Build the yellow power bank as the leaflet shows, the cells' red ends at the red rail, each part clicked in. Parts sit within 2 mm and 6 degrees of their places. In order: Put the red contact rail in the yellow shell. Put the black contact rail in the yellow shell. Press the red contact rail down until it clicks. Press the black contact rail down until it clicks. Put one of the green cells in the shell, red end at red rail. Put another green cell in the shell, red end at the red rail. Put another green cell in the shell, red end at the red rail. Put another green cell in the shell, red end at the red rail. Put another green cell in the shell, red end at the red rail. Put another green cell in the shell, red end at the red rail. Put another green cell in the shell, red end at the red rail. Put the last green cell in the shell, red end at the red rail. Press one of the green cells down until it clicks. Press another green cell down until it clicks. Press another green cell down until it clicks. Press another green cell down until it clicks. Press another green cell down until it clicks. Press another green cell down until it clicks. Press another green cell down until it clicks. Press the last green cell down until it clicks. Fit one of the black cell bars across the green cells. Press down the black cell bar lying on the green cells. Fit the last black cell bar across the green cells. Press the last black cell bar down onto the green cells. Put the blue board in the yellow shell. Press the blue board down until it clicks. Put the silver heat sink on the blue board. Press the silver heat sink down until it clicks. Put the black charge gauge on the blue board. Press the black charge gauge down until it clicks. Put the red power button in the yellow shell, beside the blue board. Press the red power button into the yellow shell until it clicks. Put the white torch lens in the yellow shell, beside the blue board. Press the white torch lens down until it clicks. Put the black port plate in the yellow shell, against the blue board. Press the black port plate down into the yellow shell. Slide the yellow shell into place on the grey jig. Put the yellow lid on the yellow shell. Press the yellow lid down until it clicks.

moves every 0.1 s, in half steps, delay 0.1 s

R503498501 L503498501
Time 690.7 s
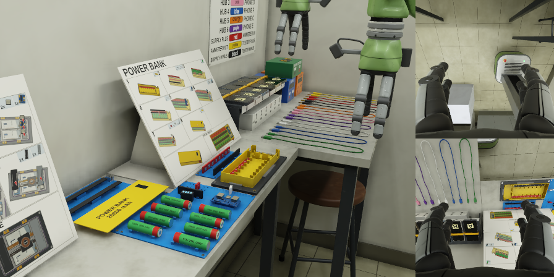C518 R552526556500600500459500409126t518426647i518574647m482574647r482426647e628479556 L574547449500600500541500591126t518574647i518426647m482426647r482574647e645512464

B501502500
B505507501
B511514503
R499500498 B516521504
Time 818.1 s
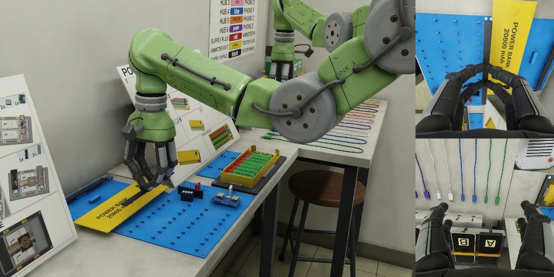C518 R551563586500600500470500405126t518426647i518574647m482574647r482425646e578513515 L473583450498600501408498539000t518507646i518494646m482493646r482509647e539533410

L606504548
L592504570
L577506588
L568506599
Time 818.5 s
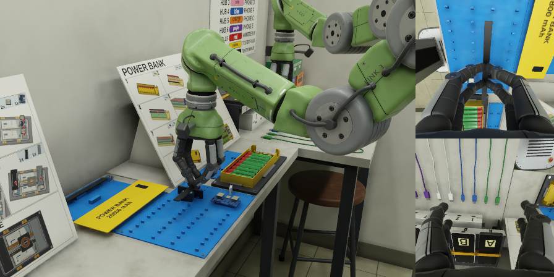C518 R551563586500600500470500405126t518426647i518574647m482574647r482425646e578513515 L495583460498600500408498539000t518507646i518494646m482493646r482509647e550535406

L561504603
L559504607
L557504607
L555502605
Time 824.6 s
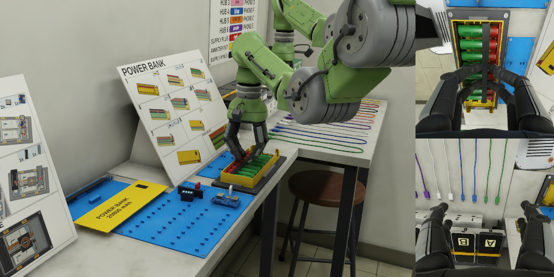C518 R551563586500600500470500405126t518426647i518574647m482574647r482425646e578513515 L520588504500600501409500541008t518512647i518488646m482488647r482512646e546532431

hold
Lt500497500i500502500m500504500r500498500
Lt500495500i500505500m500506500r500496500
L501500497t500495500m500506499r500496500
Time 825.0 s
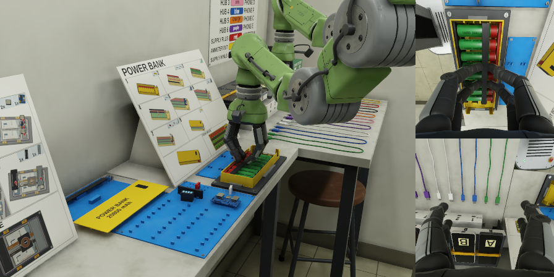C518 R551563586500600500470500405126t518426647i518574647m482574647r482425646e578513515 L520588504500600501409500541006t518511647i518489646m482490647r482511646e546533431

Lt500495500i500505500m500505499r500496500
Lt500496500i500505500m500501500r500496500
Lt500499500i500501500m500502500r500499500
Lt500496498i500506497m500507497r500495498
Lt500493496i500511494m500512494r500490495
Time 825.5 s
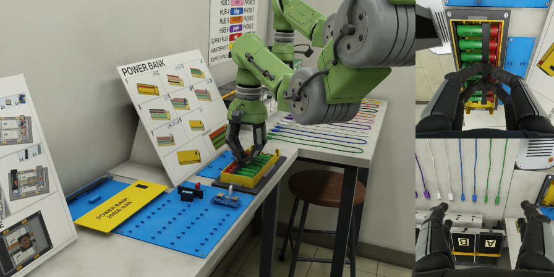C518 R551563586500600500470500405126t518426647i518574647m482574647r482425646e578513515 L520588504500600501409500541000t518505647i518493647m482493647r482508647e546533431

Lt500491495i500514493m500515493r500487494
L502498499
L501488502500498500500
L503480505
L503480505
L502486503500500500500
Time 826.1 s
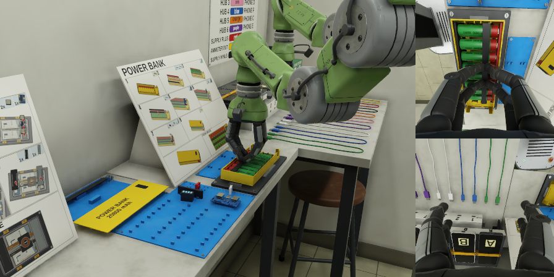C518 R551563586500600500470500405126t518426647i518574647m482574647r482425646e578513515 L521587504500600500408500540000t518505646i518493647m482493647r482507647e546532432

Lr500488494
hold
hold
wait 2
L503508498
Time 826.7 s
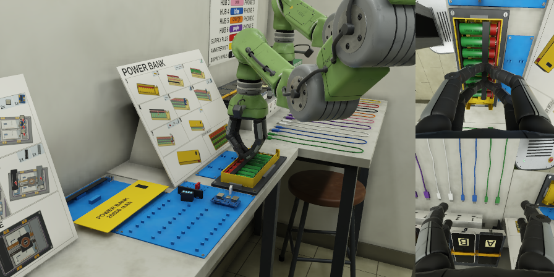C518 R551563586500600500470500405126t518426647i518574647m482574647r482425646e578513515 L521585505501600500408501540000t518505646i518494646m482495647r482506646e546532433

L503514498499498503500t500497499i500505498m500505498r500497499
L503514498t500498499i500504498m500504498
L502510499t500498499r500497498
L502506499i500504498m500504498r500497498
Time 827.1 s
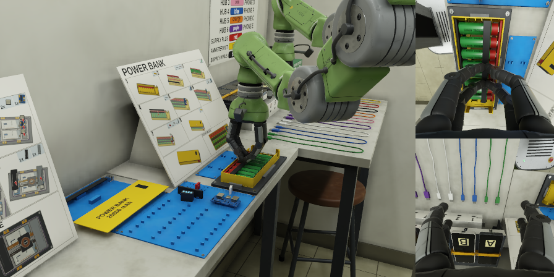C518 R551563586500600500470500405126t518426647i518574647m482574647r482425646e578513515 L521588505499600499408500539000t518505646i518493646m482495647r482507646e546532432

L501506497
Lt500496498i500506498m500506498r500495498
Lt500495498i500508497m500507497r500493497
hold
L500504493r500493497
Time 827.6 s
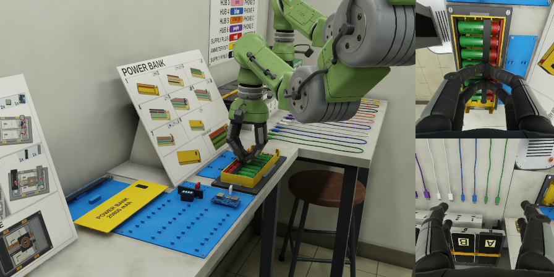C518 R551563586500600500470500405126t518426647i518574647m482574647r482425646e578513515 L521588505499600500408500539000t518506646i518493646m482495646r482507646e546532433

L498506489t500494498i500508497m500508497r500492497
L498510489
L499516491t500493497i500509496m500509496r500491496
L500526493i500510496m500510496r500490496
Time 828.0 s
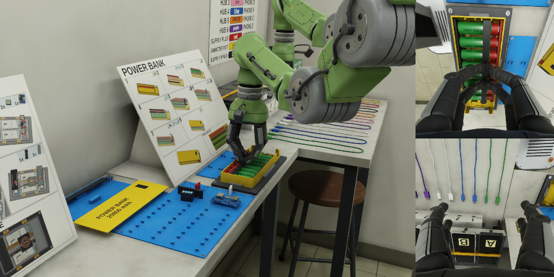C518 R551563587500600500470500405126t518426647i518574647m482574647r482425646e578513515 L521588505499600500408499539000t518506647i518494646m482495646r482507646e546532432

L500534493t500492496i500512495m500511495r500489495
L500536493t500491496i500513495m500513495r500488495
Lt500490495i500514494m500514494r500486494
Lt500489494i500515493m500515493r500485493
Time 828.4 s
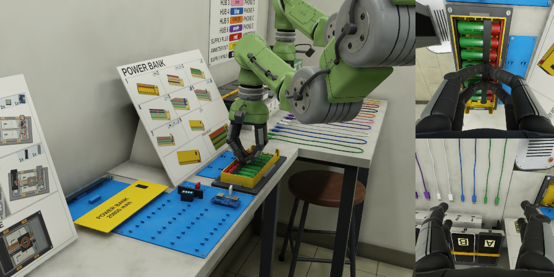C518 R552562586500600501470500405126t518426647i518574647m482574647r482425646e578513515 L521588505499600501408498539000t518506646i518494645m482495645r482507645e546532432

Lt500488494i500516493m500516493r500484493
L499532491t500487494i500517492m500517492r500483492
L499516491i500518492m500518492r500482492
L499502491t500486493m500519491r500482491
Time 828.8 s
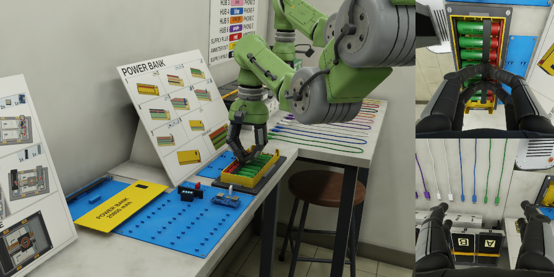C518 R551563586500600500470500405126t518426647i518574647m482574647r482425646e578513515 L521588505499600501408499539000t518505646i518495645m482496645r482506645e546533432

L500500493t500491495i500513494m500513494r500487494
L500500493t500500499i500502499m500501499r500497499
L500500493500500500500t500506500i500494501m500493501r500505501
Lt500506500i500493501m500493501r500505501
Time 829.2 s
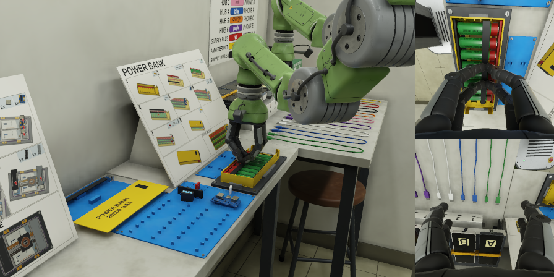C518 R551563587500600500470500405126t518426647i518574647m482574647r482425646e578513515 L521588505500600500408500539000t518507646i518494645m482495646r482507646e546533432

hold
L502498499m500495501
L503486505m500498500
L506476513500502500500m500499500r500501500
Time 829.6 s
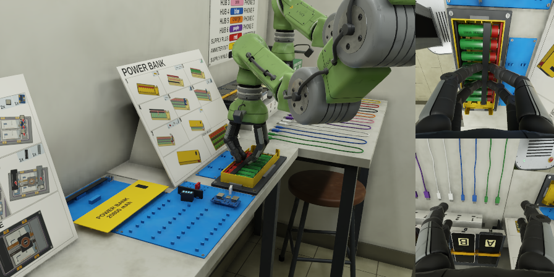C518 R551563586500600500470500405126t518426647i518574647m482574647r482425646e578513515 L521588504500600500408500539008t518512646i518488646m482488646r482511646e546533432

L510470522
L514472527502502499500
L510482518
hold
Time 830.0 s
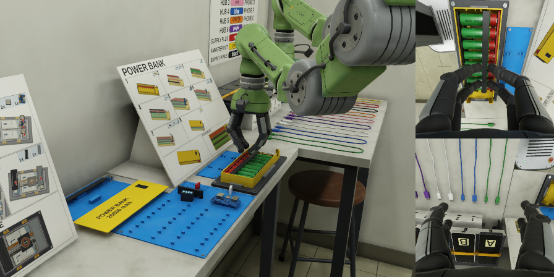C518 R551563586500600500470500405126t518426647i518574647m482574647r482425646e578513515 L523583509500600500408500540008t518512646i518488646m482488646r482512646e546530436

hold
hold
hold
hold
L500502493
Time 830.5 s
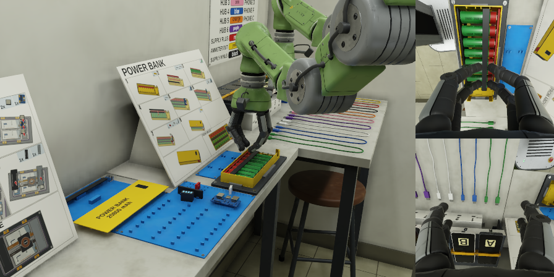C518 R551563586500600500470500405126t518426647i518574647m482574647r482425646e578513515 L523582510500600500408500540008t518512646i518488646m482488646r482512646e546530436

L495504486
L491510477
L490516471
L492522474
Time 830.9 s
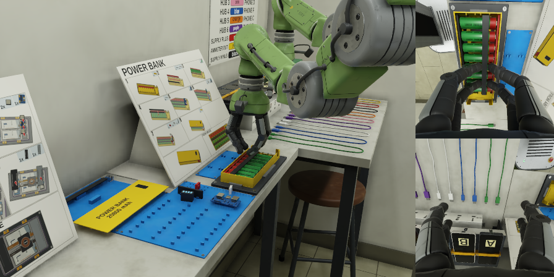C518 R551563587500600500470500405126t518426647i518574647m482574647r482425646e578513515 L521584507500600500409500540008t518512646i518488646m482488646r482512646e546531434

L495520486
L500516493498502501500
L501510497
L502504499501500502500
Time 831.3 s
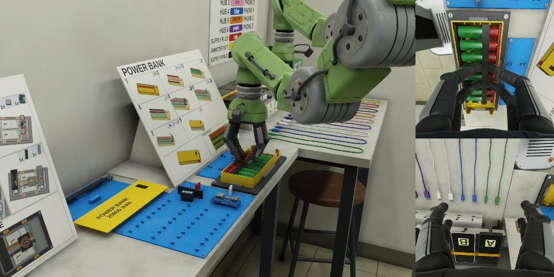C518 R551563586500600500470500405126t518426647i518574647m482574647r482425646e578513515 L520588504500600500409500541008t518512646i518488646m482488646r482512646e546532432

L501500497
hold
Lt500498500i500502500m500502500r500498500
Lt500496500i500505500m500504500r500495500
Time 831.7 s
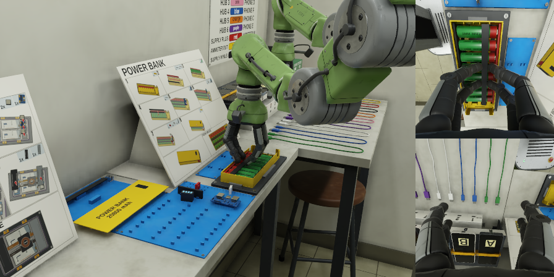C518 R551563586500600500470500405126t518426647i518574647m482574647r482425646e578513515 L520588504500600500409499541008t518512646i518488646m482488646r482512646e546533431

Lm500504500
Lt500496500i500505500m500504500r500495500
Lt500496500i500505500m500504500r500495500
Lt500496500m500504500
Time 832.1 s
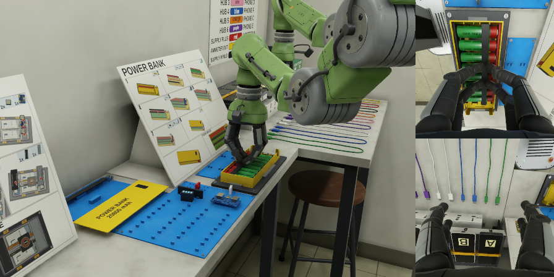C518 R551563586500600500470500405126t518426647i518574647m482574647r482425646e578513515 L520588504500600500409500541000t518507646i518492647m482492647r482507647e546533431

Lt500499499i500505498m500504498r500496498
Lt500496497i500510495m500509495r500491495
Lt500499499i500505497m500504497r500495497
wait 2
L504488502500500500500
L503480505t500496498i500510495m500509496r500490495
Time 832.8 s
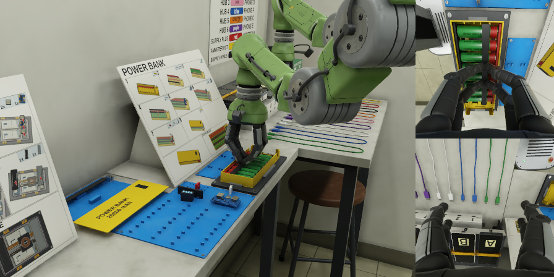C518 R551563586500600500470500405126t518426647i518574647m482574647r482425646e578513515 L520588504500600500409500541000t518506646i518492647m482492646r482507647e546533431

L503482505500500500500i500509496m500507497r500491496
Lt500498499i500505498m500504499r500496498
hold
hold
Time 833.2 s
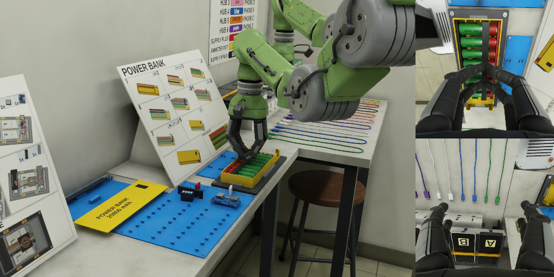C518 R551563586500600500470500405126t518426647i518574647m482574647r482425646e578513515 L521586505500600500409500540000t518506646i518494646m482493646r482506646e546532432

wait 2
Lt500499499i500504498
hold
Lm500503498
Lm500503499
hold
L502506496500498500500m500503499
L503514498
L503514498
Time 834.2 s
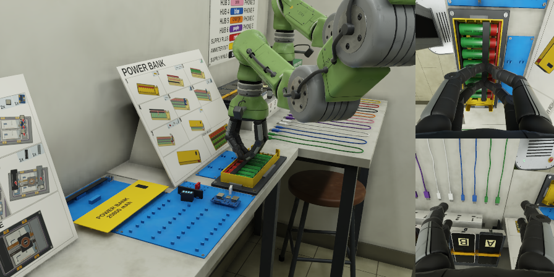C518 R551563586500600500470500405126t518426647i518574647m482574647r482425646e578513515 L521587505500600500408500540000t518507646i518494646m482493646r482506646e546532432

L502510499
hold
L501504497r500497499
hold
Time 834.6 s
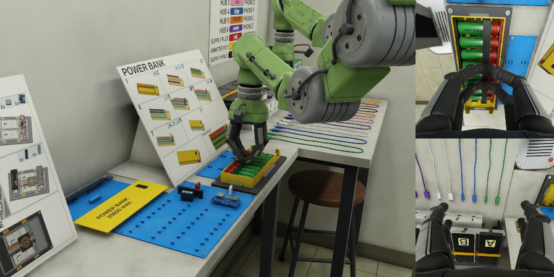C518 R551563586500600500470500405126t518426647i518574647m482574647r482425646e578513515 L521588505500600500408500540000t518507646i518494646m482493646r482506646e546532432

hold
L498504494
L498504489
R501498497 L498510489m500503499
L500516493
L501526494
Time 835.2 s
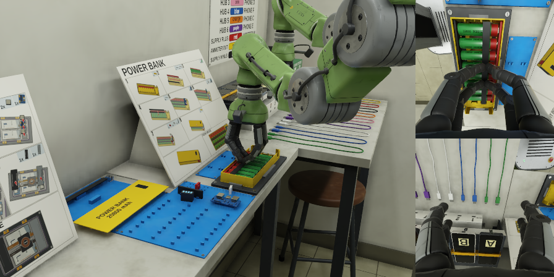C518 R551563587500600500470500405126t518426647i518574647m482574647r482425646e578513515 L521588505500600500408500540000t518507646i518494645m482493646r482506646e546533432

L501534494m500503499
L501534494i500504500
L500534493
Lt500495498i500508498m500508497r500492497
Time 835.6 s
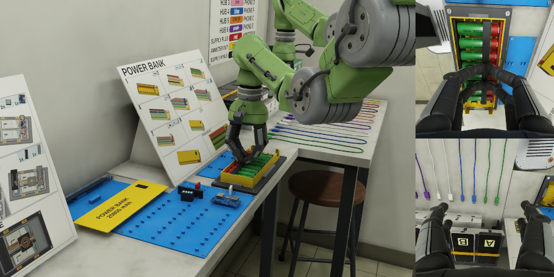C518 R551562586500600501470500405126t518426647i518574647m482574647r482425646e578513515 L521589505499600501408499539000t518507645i518494644m482493645r482506645e546532432

Lt500486494i500520491m500519491r500481491
L500532493t500480489i500529483m500529483r500471483
L500516493
L500500493i500528484m500527484
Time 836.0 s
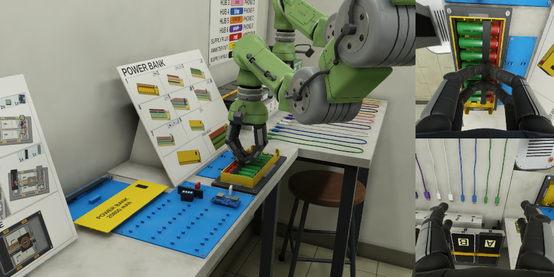C518 R551563586500600500470500405126t518426647i518574647m482574647r482425646e578513515 L521589505499600501408499539000t518505645i518495644m482494644r482505644e546533432

L500498493t500487493i500520490m500520490r500479490
Lt500498498i500505498m500505498r500495498
Lt500505501i500494502m500495502r500506502
Lt500506501i500492502m500494502r500507502
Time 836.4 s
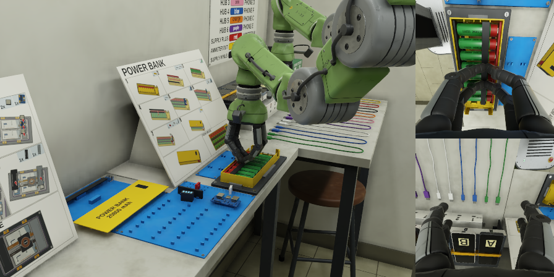C518 R551563587500600500470500405126t518426647i518574647m482574647r482425646e578513515 L520588505500600500408500540000t518506645i518495645m482494645r482505645e546533432

L502500496t500504501
Lm500496501r500505501
L499492496r500502500
L496486488
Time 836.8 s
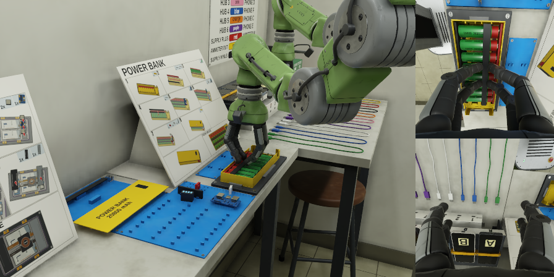C518 R551563586500600500470500405126t518426647i518574647m482574647r482425646e578513515 L521588504500600500408500540007t518512646i518488646m482489647r482511647e546533432

L490484471
L485484457
L484490460
L490496471
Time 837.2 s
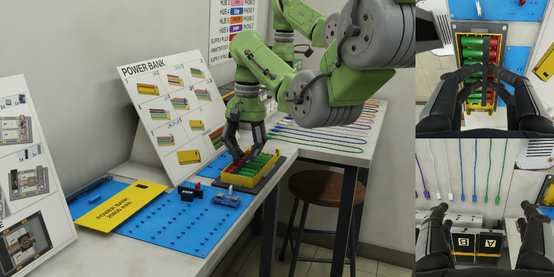C518 R551563586500600500470500405126t518426647i518574647m482574647r482425646e578513515 L518586499500600500408500540008t518512646i518488647m482488647r482512646e546533427

L494500485
L499500496500500500500
hold
hold
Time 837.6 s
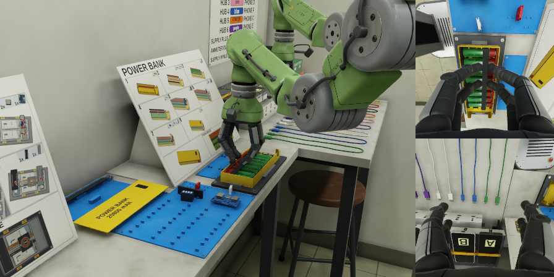C518 R551563586500600500470500405126t518426647i518574647m482574647r482425646e578513515 L517585495500600500408500540008t518512646i518488647m482488647r482512646e547534425

hold
hold
hold
L501500497
hold
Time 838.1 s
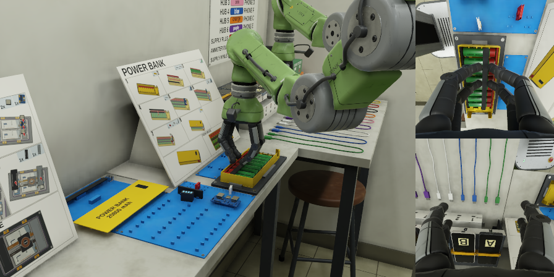C518 R551563586500600500470500405126t518426647i518574647m482574647r482425646e578513515 L517585495500600500408500540008t518512646i518488647m482488647r482512646e547534425

hold
L501506497
L501512497
L501514497
L500512500
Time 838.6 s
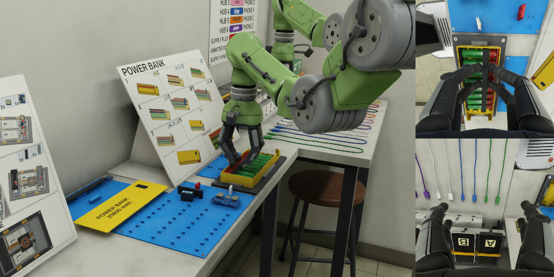C518 R551563586500600500470500405126t518426647i518574647m482574647r482425646e578513515 L517587495500600500408500540008t518512646i518488647m482488647r482512646e547534425

L502508499
hold
hold
Lt500498500i500503500m500503500r500498500
Lt500495500i500505500m500505500r500495500
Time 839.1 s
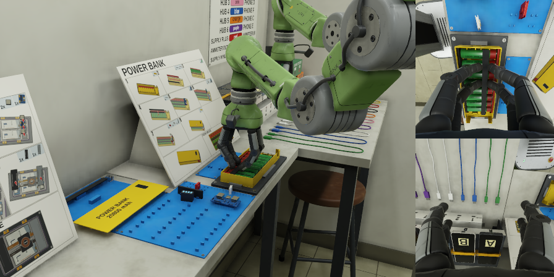C518 R551563586500600500470500405126t518426647i518574647m482574647r482425646e578513515 L517589495500600500408500540008t518512646i518488647m482488647r482512646e547535425

Li500505500m500505500
Lt500501500i500505500m500506500r500495500
L501500497t500498499i500504498m500504498r500496498
Lt500494498i500509496m500509496r500491496
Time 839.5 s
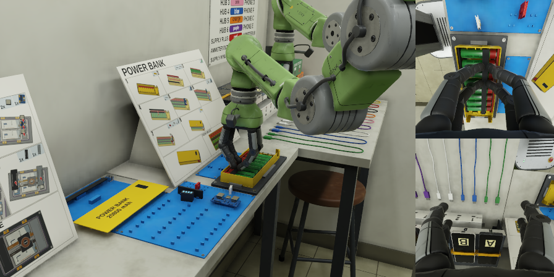C518 R551563586500600500470500405126t518426647i518574647m482574647r482425646e578513515 L517588495500600500408500540001t518509647i518492647m482492647r482509647e547535425

Lt500491497i500511495m500512494r500488495
Lt500492496i500512494m500513494r500487494
Li500513494r500486494
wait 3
L501496497
L501492497
L501490497
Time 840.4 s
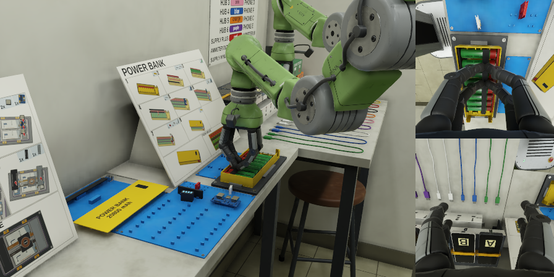C518 R551563586500600500470500405126t518426647i518574647m482574647r482425646e578513515 L517588495500600500408500540000t518506645i518493646m482493647r482508647e547535425

L501488497500500500500t500493497
L501490497
hold
hold
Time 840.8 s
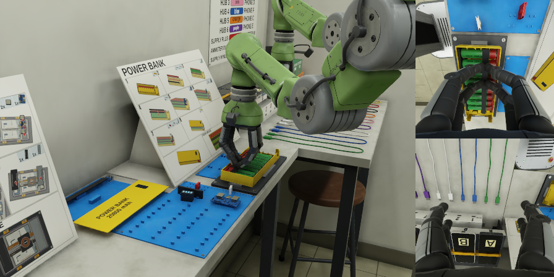C518 R551563586500600500470500405126t518426647i518574647m482574647r482425646e578513515 L517587495500600500408500540000t518506645i518493647m482493647r482508647e547534425

hold
hold
L501500497
L501504497
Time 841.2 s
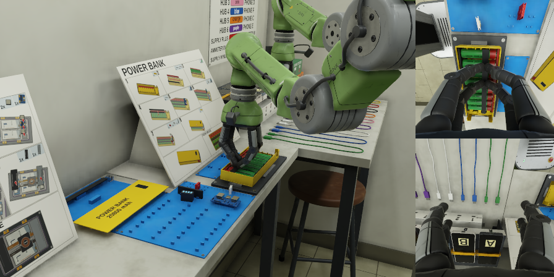C518 R551563586500600500470500405126t518426647i518574647m482574647r482425646e578513515 L517587495500600500408500539000t518506645i518493647m482493647r482508647e547534425

L501510497
L501512497
hold
hold
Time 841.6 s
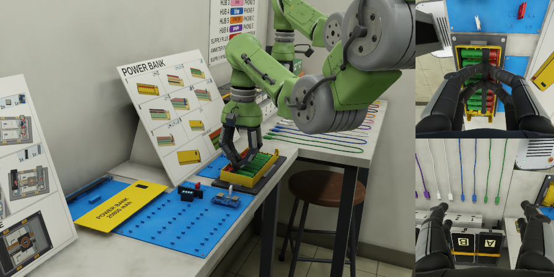C518 R551563586500600500470500405126t518426647i518574647m482574647r482425646e578513515 L516587495500600500408500540000t518505645i518493647m482493647r482508647e546534425

hold
L502504496
L502500496
L502498496
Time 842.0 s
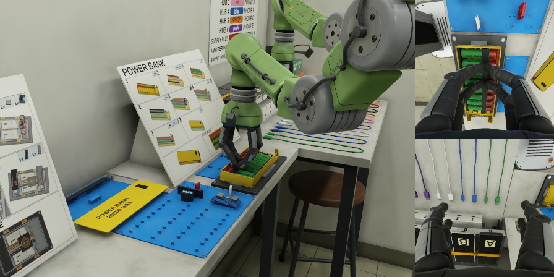C518 R551563586500600500470500405126t518426647i518574647m482574647r482425646e578513515 L517587495500600500408500540000t518505645i518493647m482493647r482508647e546534425

L505498497
L507498495
hold
hold
